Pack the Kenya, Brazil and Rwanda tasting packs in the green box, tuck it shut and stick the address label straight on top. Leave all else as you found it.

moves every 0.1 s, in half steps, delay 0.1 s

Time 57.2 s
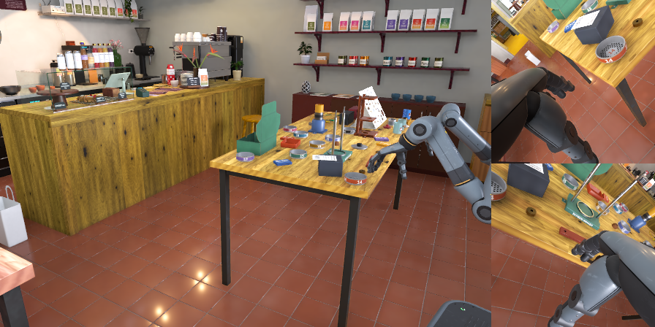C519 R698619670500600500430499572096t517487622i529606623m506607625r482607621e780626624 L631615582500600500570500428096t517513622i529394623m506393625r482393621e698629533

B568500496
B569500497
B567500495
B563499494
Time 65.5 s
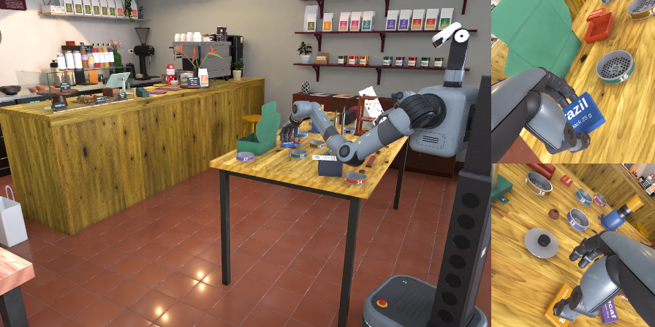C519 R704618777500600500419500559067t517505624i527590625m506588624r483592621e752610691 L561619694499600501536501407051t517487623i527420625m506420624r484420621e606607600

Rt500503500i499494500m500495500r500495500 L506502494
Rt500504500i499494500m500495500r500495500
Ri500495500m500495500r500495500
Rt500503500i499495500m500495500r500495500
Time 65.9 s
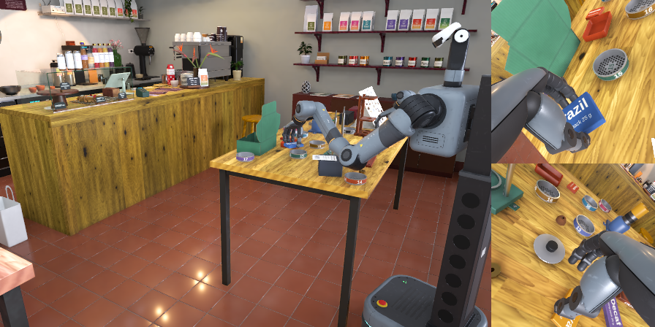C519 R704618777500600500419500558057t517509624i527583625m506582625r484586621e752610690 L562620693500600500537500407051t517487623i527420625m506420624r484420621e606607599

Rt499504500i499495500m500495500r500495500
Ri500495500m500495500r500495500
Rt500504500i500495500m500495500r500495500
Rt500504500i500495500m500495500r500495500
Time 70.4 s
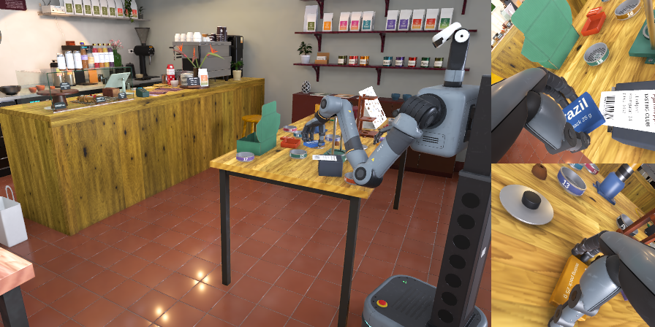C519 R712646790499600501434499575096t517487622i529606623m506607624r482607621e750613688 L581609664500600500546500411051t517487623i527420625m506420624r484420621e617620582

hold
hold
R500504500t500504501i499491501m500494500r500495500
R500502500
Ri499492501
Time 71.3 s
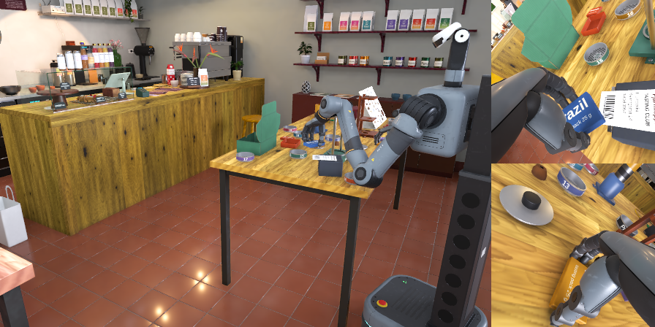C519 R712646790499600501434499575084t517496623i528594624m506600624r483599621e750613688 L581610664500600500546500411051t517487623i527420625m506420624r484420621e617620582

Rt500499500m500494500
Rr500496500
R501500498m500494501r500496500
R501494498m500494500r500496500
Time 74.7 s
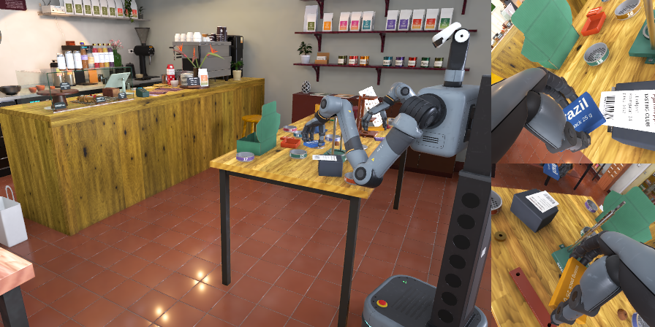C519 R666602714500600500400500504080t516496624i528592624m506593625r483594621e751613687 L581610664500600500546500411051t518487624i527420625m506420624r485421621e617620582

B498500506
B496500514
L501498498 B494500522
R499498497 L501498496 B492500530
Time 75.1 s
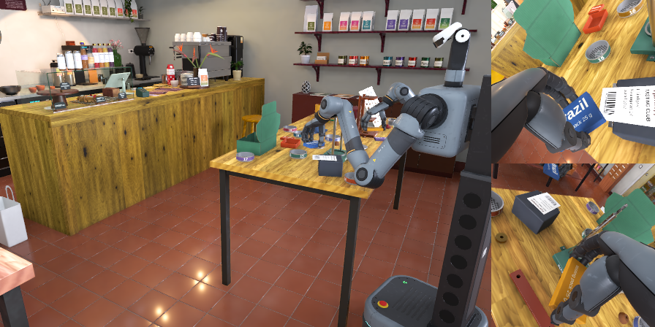C519 R663602712500600500400500500080t516496624i528592624m506593625r483594621e749613688 L580610659500600500549500413051t518487624i527420625m506420624r485421621e618620578

R497500498 B489500536
B487500543
B486499549
R501498498 L499498497500498500500 B485499555
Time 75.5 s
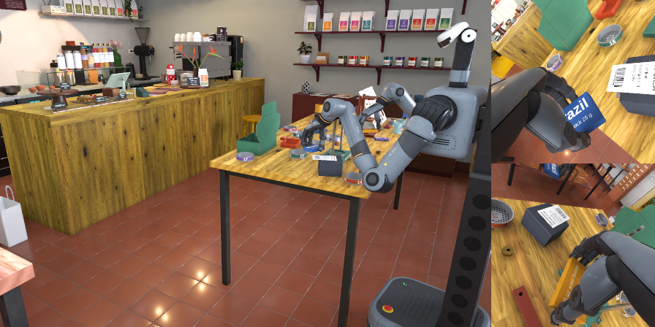C519 R653602702500600500401500488080t516496624i528592624m506593625r483594621e741613689 L577609639500600500559500419051t518487624i527420625m506420624r485421621e625620563

B483499560
Lt499486498i500507499 B481499564
R501498498 B480499569
R501498498 B479498574
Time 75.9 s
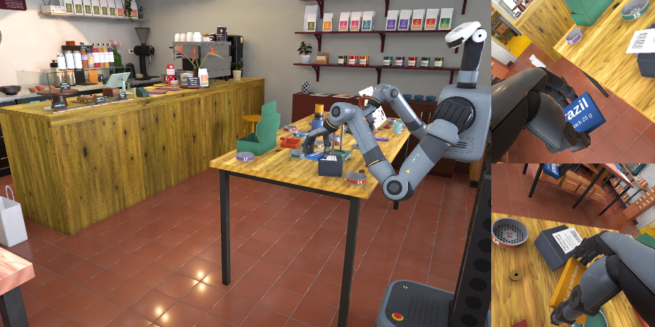C519 R637602682500600500406500467080t516496624i528592624m506593625r483594621e728613689 L577609605500600500576500435051t516487624i527420625m506420624r484420621e637620544

B477498578
L501500498 B476498580
Rt501512502r500497500 B476498581
B476498584
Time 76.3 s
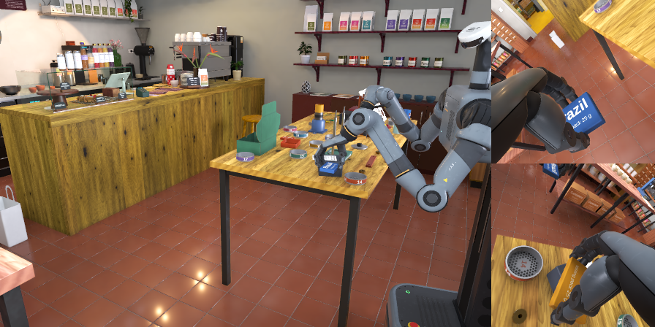C519 R627602660500600500415500448080t517496624i528592624m506593625r483593621e712613685 L584610571500600500588500452051t516487624i527420625m506420624r484420621e659620523

R500500500 Lt502486499i500506500r499502499 B475498585
B475498585
B475498584
B475498584
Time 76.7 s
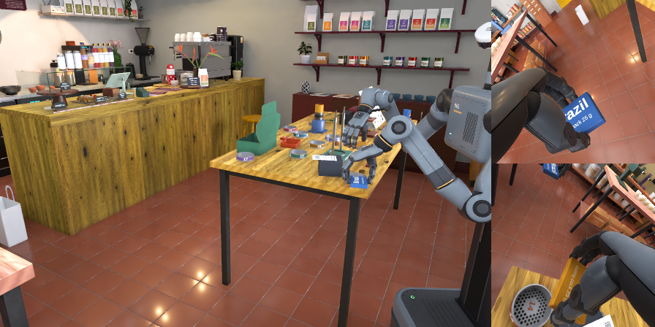C519 R621602631500600500431500428080t517496624i528592624m506593625r483593621e697613677 L602610535500600500597500476051t517487624i527420625m506420624r484420621e687620507

B476498583
B477498580
Li500507499r499502500 B478498577
B478498573
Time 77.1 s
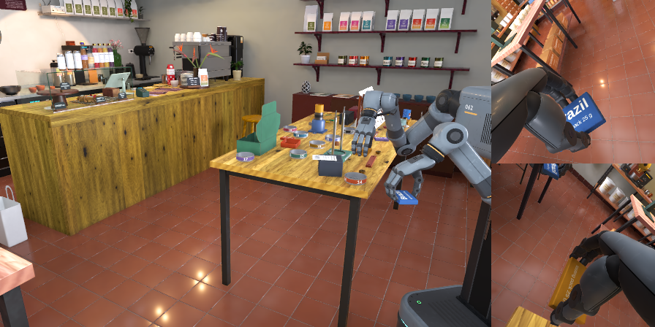C519 R622602603500600500450500413080t517496624i528592624m506593625r483593621e685613666 L627610505500600500600500500051t517487624i527420625m506420624r484420621e716620498

B479498569
B480498565
B482498561
R499500502 B484498556
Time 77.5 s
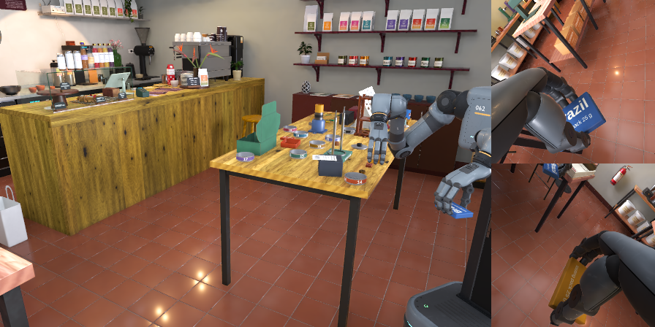C519 R628602581500600500469500405080t517496624i528592624m506593625r483593621e677613655 L653609486500600500598500520051t517487624i527420625m506420624r484420621e742620497

R499500502 L497500501 B485498550
B487498543
B489499537
B491499530
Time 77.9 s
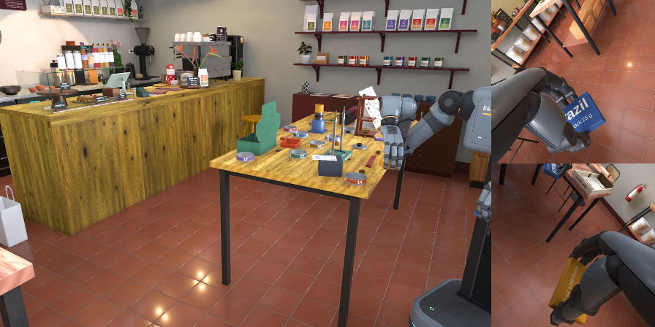C519 R635602567500600500482500402080t517496624i528592624m506593625r483593621e673613647 L673609476500600500594500534051t517487624i527420625m506420624r484420621e759620499

R499500502t500512501r500497501 L498500503 B493499525
R499500502 B495499518
R499500502 L497500501 B497499511
Ri500492501r500498500
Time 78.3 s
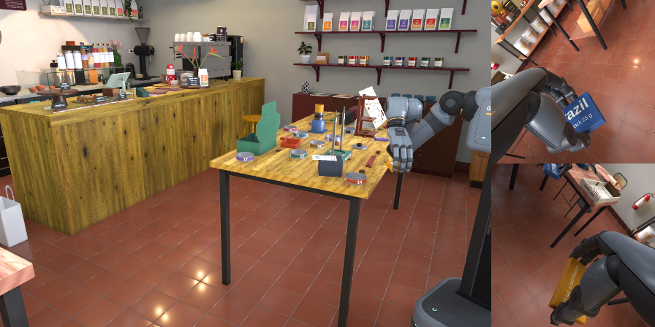C519 R638602562500600500488500401080t517496624i528592624m506593625r483593621e672613644 L681609473500600500592500539051t517487624i527420625m506420624r484420621e766620501

R499500502
hold
hold
hold
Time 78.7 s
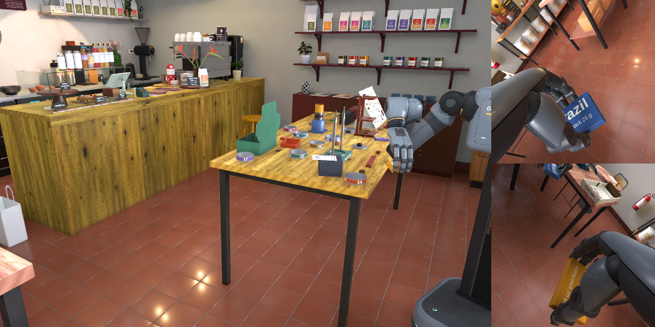C519 R638602562500600500488500401080t517496624i528592625m506593625r483593621e672613644 L680610473500600500592500539051t517487624i527420625m506420624r484420621e766620501

B500500500
B503500498
B507500496
B512500494
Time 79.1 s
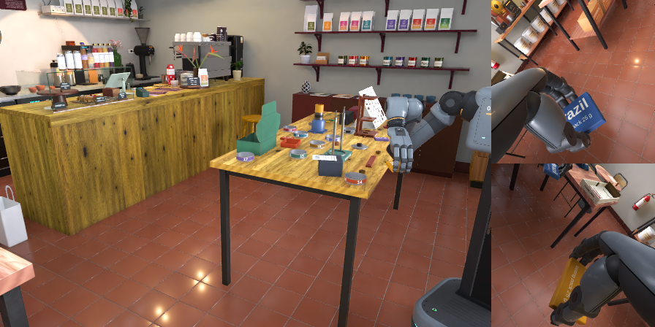C519 R637602562500600500487500401080t517496624i528592625m506593625r483593621e672613644 L679609473500600500593500538051t517487624i527420625m506420624r484420621e764620500

B517500494
B522500492
B526500491
B531500489
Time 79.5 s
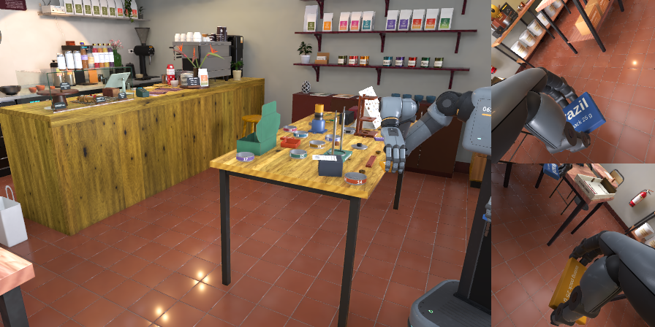C519 R628602561500600500483500401080t517496624i528592625m506593625r483593621e666613642 L665609470500600500594500534051t517487624i527420625m506420624r484420621e753620495

B535500486
B539500483
Lt500486498i501506499m500505498r499501500 B543500481
Li501506499r499501500 B547500479
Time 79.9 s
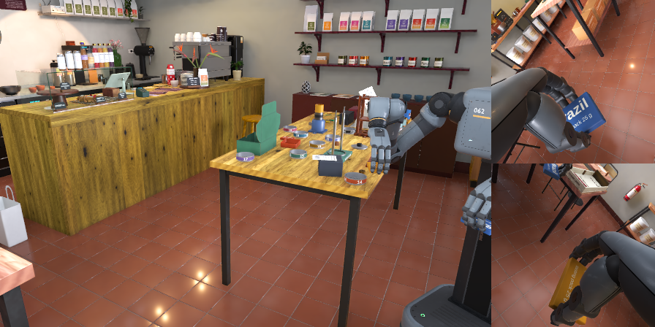C519 R612602558500600500477500403080t517496624i528592625m506593625r483593621e656613637 L645609465500600500596500529051t517487624i527420625m506420624r484420621e735620485

L497500501i501506499r499501500 B551499475
Li501507500r499501500 B554499472
R499500502 Li501507500r499502500 B557499471
Li501507500r499502500 B560499471
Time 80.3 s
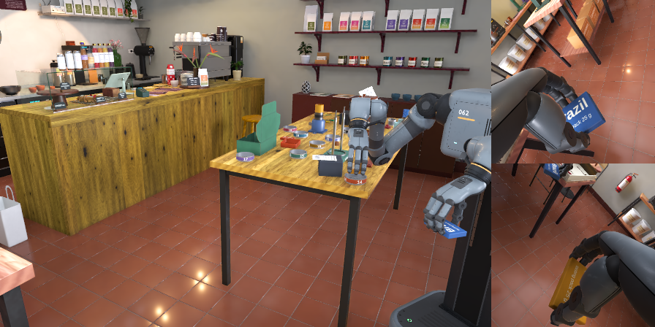C519 R593602557500600500470500404080t517496624i528592625m506593625r483593621e641613632 L619609462500600500598500522051t517487624i527420625m506420624r484420621e708620474

Li501507499r499502500 B562498468
L500500500i501507499r499502500 B565498466
Li501507499r499502500 B568498466
Li501506500r499502500 B570498466
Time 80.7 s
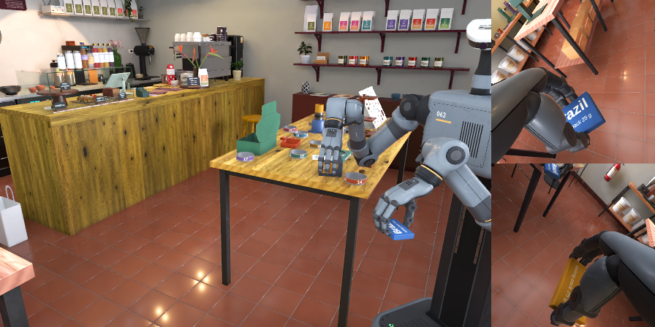C519 R568602558500600500461500408080t517496624i528592625m506593625r483593621e623613627 L584609461500600500599500512051t517487624i527420625m506420623r484420621e674620464

Li501506500r499502500 B572498464
Lt501487499i501506500r499502500 B572498463
R501500503 Li501507499r499502500 B574497462
Li501507499r499502500 B575497461
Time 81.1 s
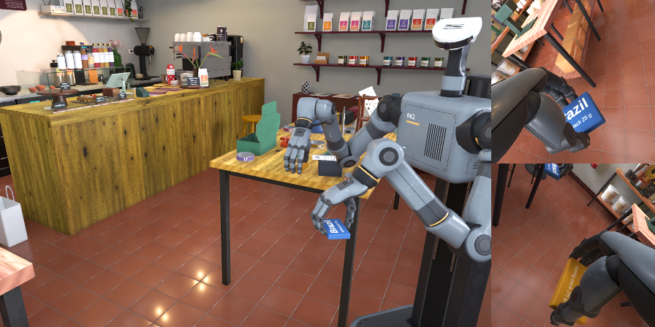C519 R540602561500600500451500413080t517496624i528592625m506593625r483593621e602613625 L545609463500600500600500501051t517487624i527420625m506420623r484420621e634620457

Li501507499r499502500 B575497463
Lt501486499i501506500r499501500 B575497464
Li501506500r499501500 B576497463
Li501506500r499501500 B576497463
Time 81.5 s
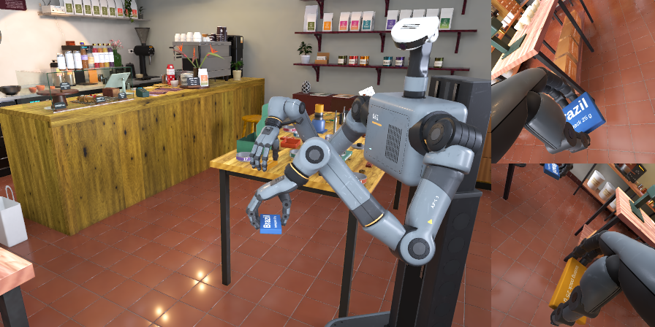C519 R511602569500600500441500419080t517496624i528592625m506593625r483593621e580613624 L505609470500600500599500489051t517487624i527420625m506420623r484420621e593620454

Li501507499r499502500 B574497464
Li501507499r499502500 B573497464
Li501507499r499502500 B572497465
Li501506500r499502500 B571497466
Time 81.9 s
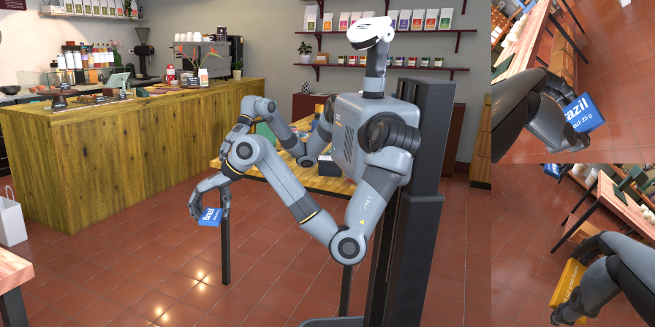C519 R484602579500600500433500426080t517496624i528592625m506593625r483593621e559613626 L467609482500600500598500478051t517487624i527420625m506420623r484420621e552620456

Li501506500r499502500 B569498466
Li501506500r499502500 B567498468
Lt502486498i501507499r499502500 B565498469
Li501507499r499502500 B562498470
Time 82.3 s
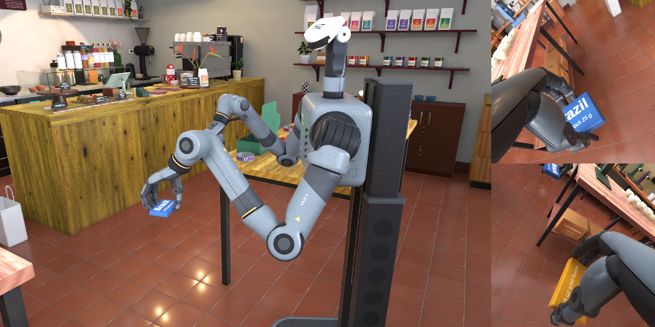C519 R460602591500600500425500434080t517496624i528592625m506593625r483593621e540613630 L433610496500600500595500468051t517487624i527420625m506420623r484420621e515620461

Li501507499r499502500 B559498472
Li501507500r499501500 B555498473
Lt500487499i501507500r499501500 B553498475
Li501507500r499501500 B549499478
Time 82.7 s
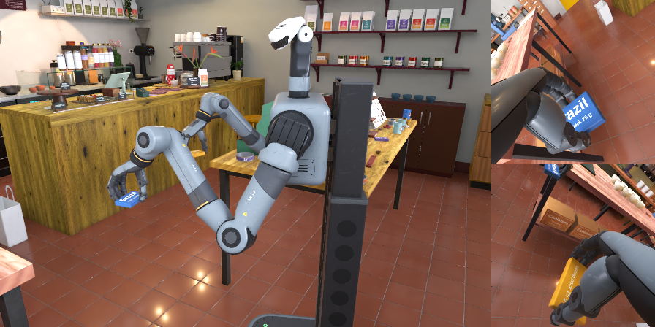C519 R441602603500600500420500441080t517496624i528592625m506593625r483593621e524613635 L406610511500600500592500460051t518487624i527420625m506420623r484420621e485620469

Li501507500r499502500 B546499480
R501498498 Li501507499r499502500 B542499481
Li501507499r499502500 B538499482
L503498499i501506499r499501500 B533499486
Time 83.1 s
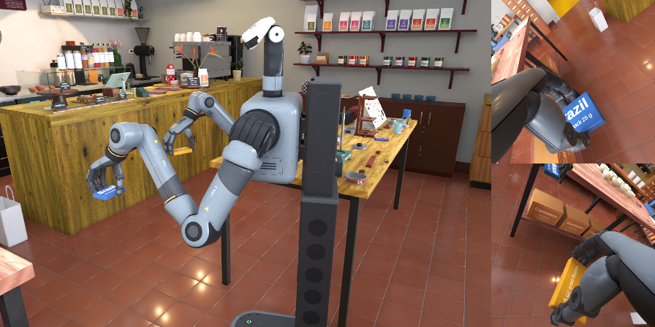C519 R428602613500600500416500446080t517496624i528592625m506593625r483593621e512613640 L386610524500600500589500454051t517487624i527420625m506420623r485421621e462620476

L504498498i501506500m500505500r499502500 B529500488
Li501506500r499501500 B524500491
Li501506500r499501500 B520500492
Li501507499r499502500 B516500493
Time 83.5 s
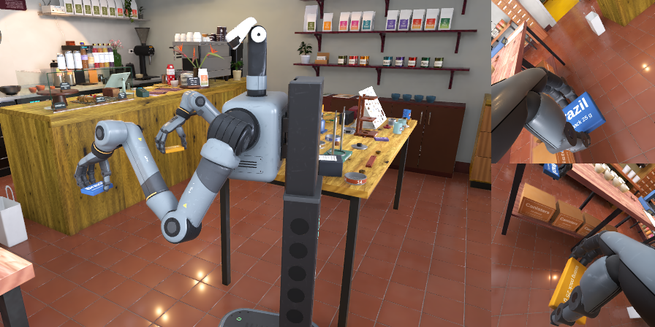C519 R419602619500600500414500449080t517496624i528592625m506593625r483593621e505613643 L375610531500600500587500451051t517487624i527420625m506420624r484420621e450620481

R501500498 Li501507499m500505499r499502500 B511500494
Li501507500r499502500 B506500496
Rt499512502i500492501r499498500 Li501506500r499502500
Ri500492501r499498500 Li501506500r499502500 B503500496
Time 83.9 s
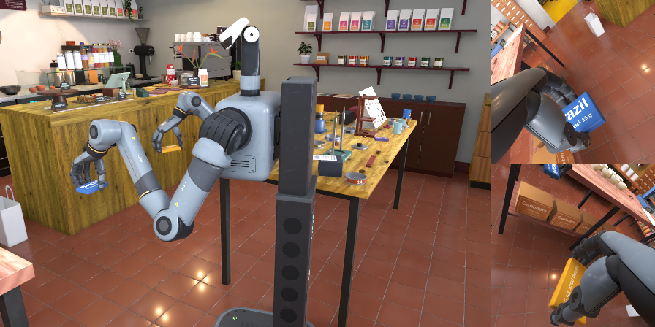C519 R417602620500600500414500449080t516496624i528591625m506593625r483593621e503613644 L372610533500600500587500451051t517487624i527420625m506420624r485420621e446620482

Ri500493501r499498500 Li501507499r499502500 B507500494
R499500502i500493500r499498500 Li501507499r499502499 B513500492
Lt500486498i501506499r499502499 B518500491
Li501506499r499502500 B523500490
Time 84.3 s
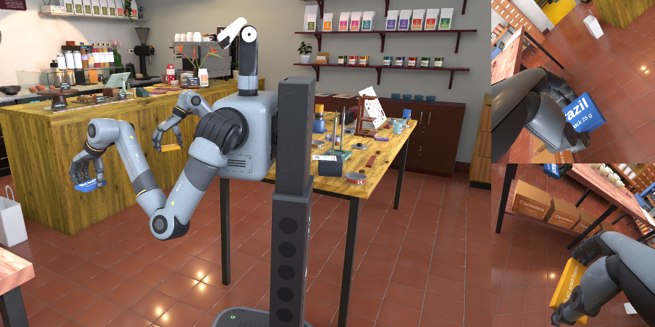C519 R415602624500600500413500451080t515495624i528591625m506593625r483593621e501613645 L368609537500600500586500448051t517487624i527420625m506420624r485421621e440620485

Li501506500r499501500 B527500488
Li501506500r499501500 B531500487
Li501506500r499502500 B535500484
Rt502512502i500493501r499498501 Li501507500r499502500 B539499481
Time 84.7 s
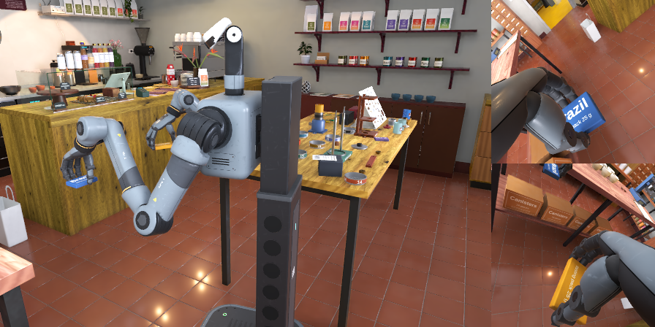C519 R404602633500600500410500456080t515495624i528591625m506593625r483593621e492613649 L353609549500600500583500444051t517487624i527420625m506420624r484420621e425620492

Lt501487499i501507499r499502500 B543499478
Li501507499r499502500 B547499477
Ri500493500r499499500 L499500502i501507499r499502500 B551499476
Ri500492500r499500500 Li501506500r499502500 B554499473
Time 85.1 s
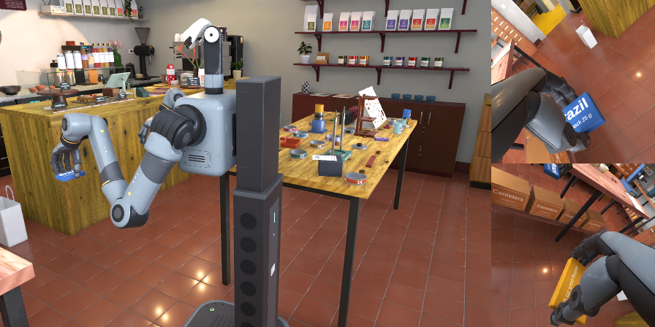C519 R391602647500600500407500463080t517496624i528592625m506593625r483593622e481613657 L334609567500600500579500438051t517487624i527420625m506420624r484420621e403620504

Li501506500r499502500 B558499472
Ri500493501r499499500 L501500503i501506500r499502500 B560498470
Ri500493501r499499500 Li501507500r499502500 B563498468
R501500503i500493501r499499500 Li501507499r499502500 B565498467
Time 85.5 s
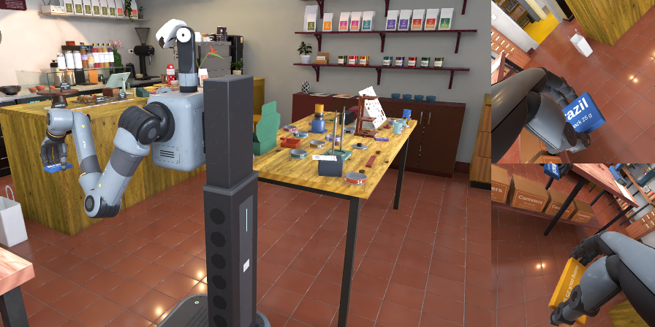C519 R379602663500600500405500470080t517496624i528592625m506593625r483593622e467613667 L315610588500600500573500432051t517487624i527420625m506420624r484420621e376620523

Ri500492500r499499500 Li501507499r499502500 B568498468
Li501506499r499502500 B570498465
Li501506500r499502500 B571498465
Li501506500r499502500 B573497464
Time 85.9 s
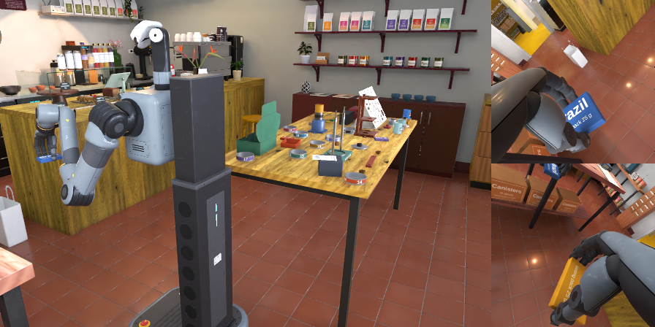C519 R361602689500600500402500481080t517496624i528592625m506593625r483593622e452613680 L290610622500600500565500424051t517487624i527420625m506420624r485420621e346620546

Li501506500r499502499 B574497463
Li501507499r499502499 B576497463
Ri501493501r499499500 Li501507499r499502500 B575497464
Ri501493501r499499500 Li501506499r499501500 B576497463
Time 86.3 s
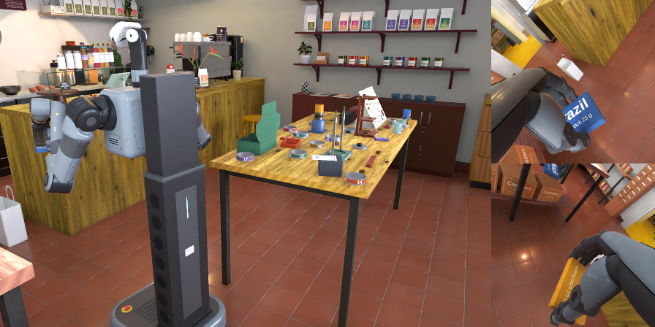C519 R349602716500600500400500493080t517496624i528592625m506593625r483593622e437613697 L269610657500600500556500417051t517487624i527420625m506420624r484420621e317620575

Ri501492501r499499500 Li501506500r499501500 B575497464
Ri501492501r499499500 Li501506500r499501500 B575497464
Rt500512501i501492500r499499500 Li501506500r499501500 B575497464
Ri501492500r499499500 Li501507499r499501500 B574497465
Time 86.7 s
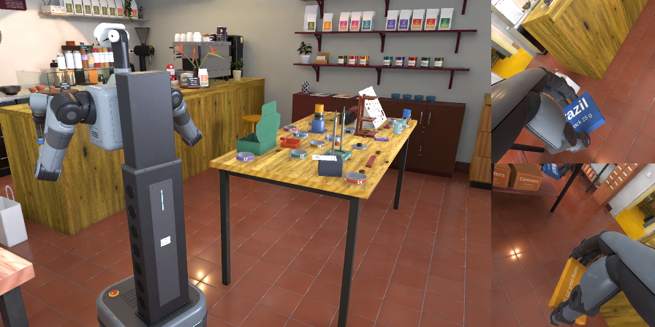C519 R340602740500600500400500503080t517496624i528592625m506593625r483593621e425613714 L255609690500600500547500412051t517487624i527420625m506420624r484420621e291620608

Ri501492500r499498500 Li501507499r499502500 B572498466
Ri501493501r499498500 Li501506499r499502500 B570498466
Ri501493501r499498500 Li501506500r499502500 B569498466
Ri501493501r499498500 Li501506500r499501500 B567498466
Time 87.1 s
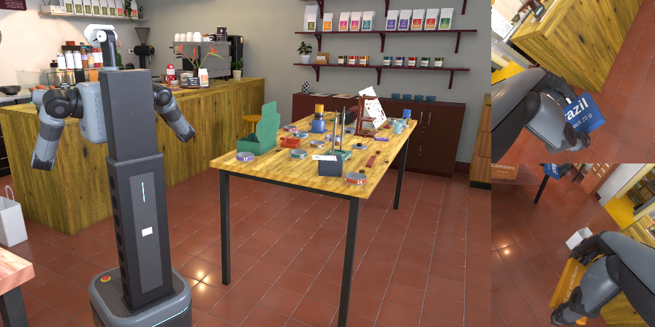C519 R333602767500600500401500513080t516496623i528592625m506593625r483593621e414613733 L243609726500600500538500407051t517487624i527420625m506420624r484420621e270620641

Ri501492500r499498500 Li501506500r499501500 B564498468
Ri501492500r499498500 Li501507499r499502500 B562498469
Rt501512502i501493500r499498500 Li501507499r499502500 B559498471
Ri501493501r499498500 L501498498i501506500r499502500 B556498473
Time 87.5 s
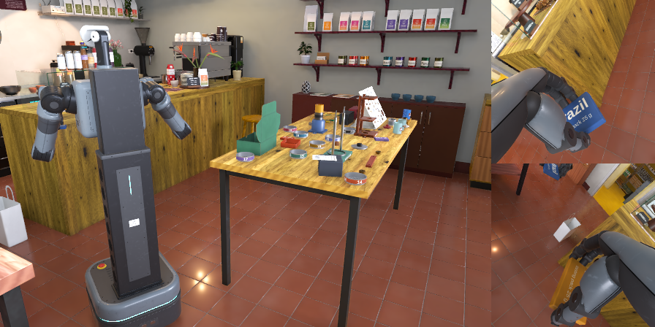C519 R329602792500600500403500523080t516496623i528591625m506593625r483593621e407613749 L236610759500600500529500404051t517487624i527420625m506420624r484420621e255620671

Ri501493501r499498500 Li501506500r499502500 B552498475
Ri501493501r499498500 Li501506500r498502500 B549499478
Ri501492500r499498500 Li501507499r498502500 B546499480
Ri501492500r499498500 Li501507499r498502500 B542499481
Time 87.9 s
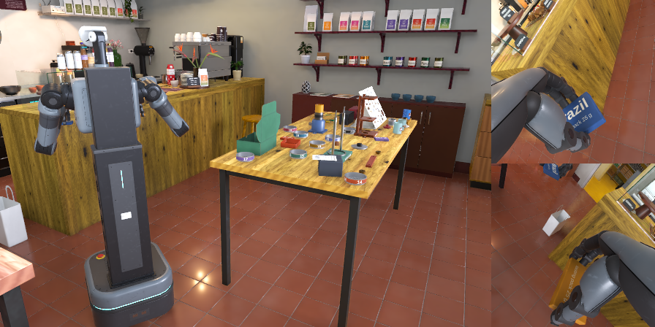C519 R328602811500600500405500530080t517496624i528592625m506593625r483593621e402613763 L233610785500600500522500402051t517487624i527420625m506420624r484420621e245620697

Ri501493500r499498500 Li501506499r498502500 B537499482
R501500498i501493501r499498500 L499498497i501506500r499502500 B532499486
R501498496i501493501r499498500 L501498496i501506500r498502500 B529499488
Ri501493501r499498501 Li501506500r498502500 B525499490
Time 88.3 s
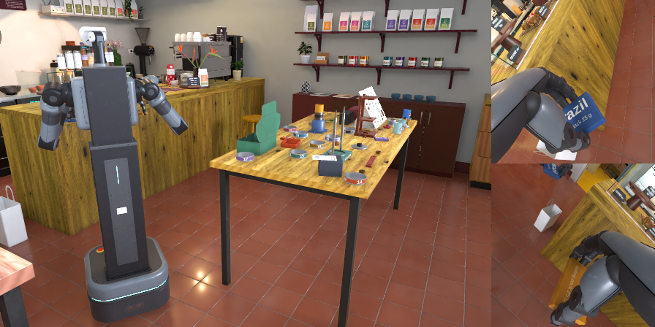C519 R328602824500600500406500535080t517496624i528592625m506593625r483593621e400613772 L232610804500600500516500401051t517487624i527420625m506420624r485420621e239620715

Ri501492500r499498501 Li501507499r498502499 B520500493
Ri501493500r499498500 Li501507499r498502499 B514500495
Ri501493500r499499500 Li501506499r498502500 B510500496
Ri501493501r499499500 Li501506500r498501500 B506500496
